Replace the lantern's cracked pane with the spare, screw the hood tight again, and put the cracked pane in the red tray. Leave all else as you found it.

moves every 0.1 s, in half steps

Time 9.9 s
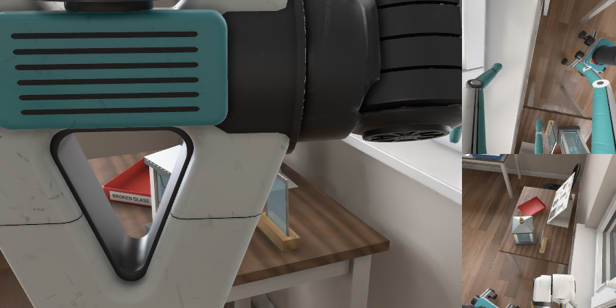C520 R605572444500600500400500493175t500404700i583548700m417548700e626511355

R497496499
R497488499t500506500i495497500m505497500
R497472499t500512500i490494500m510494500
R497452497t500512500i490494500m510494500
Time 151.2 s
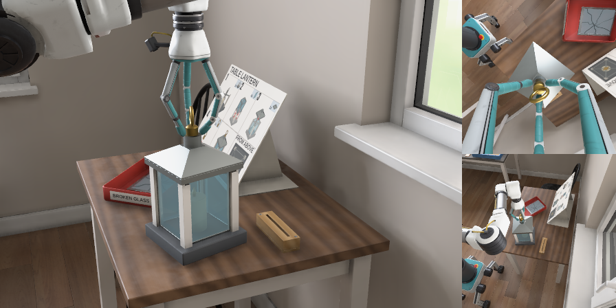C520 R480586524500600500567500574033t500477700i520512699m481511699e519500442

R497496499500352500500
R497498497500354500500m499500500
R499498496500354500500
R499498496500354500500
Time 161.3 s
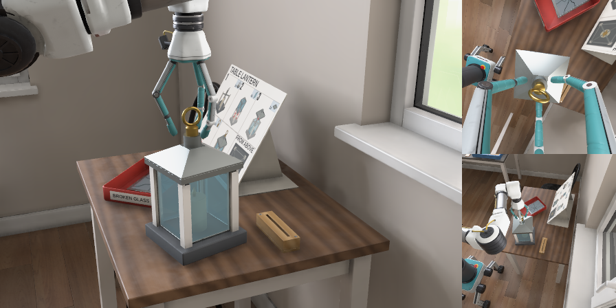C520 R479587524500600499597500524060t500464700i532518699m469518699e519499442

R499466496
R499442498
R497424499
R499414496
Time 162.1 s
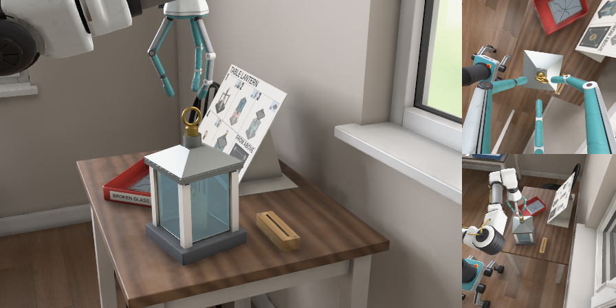C520 R478564521500600500597500524060t500464700i532518699m469518699e519496439

R470438432
R467452427
R468462432
R476474451
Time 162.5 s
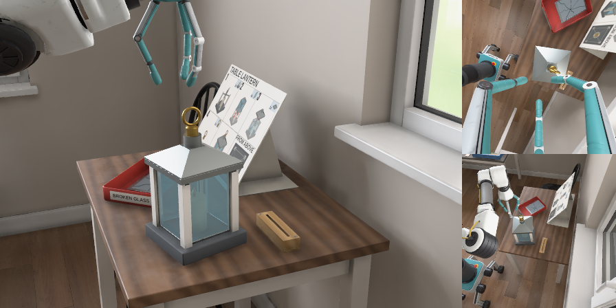C520 R474557512500600500597500524060t500464700i532518699m469518699e519490431

R487484471
R494492487
hold
hold
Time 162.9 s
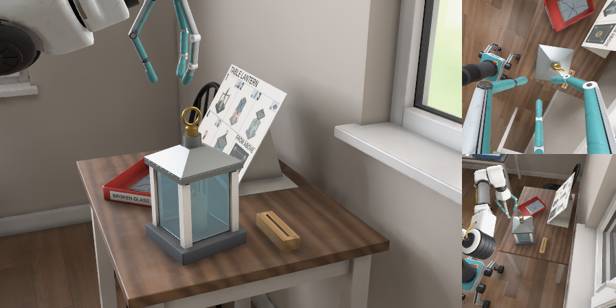C520 R473555508500600500597500524060t500464700i532518699m469518699e519488429

hold
hold
hold
hold
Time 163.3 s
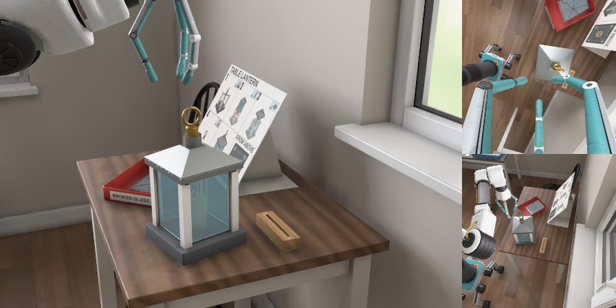C520 R473555508500600499597500524060t500464700i532518699m469518699e519488429

hold
hold
hold
hold
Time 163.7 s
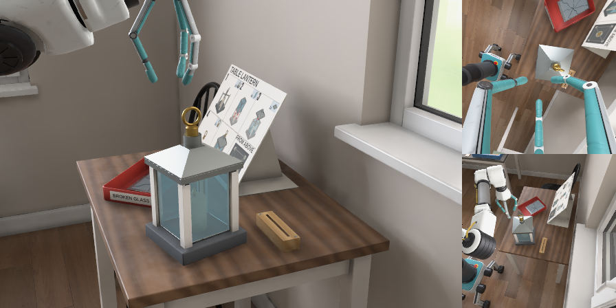C520 R473555508500600499597500524060t500464700i532518699m469518699e519488429

done
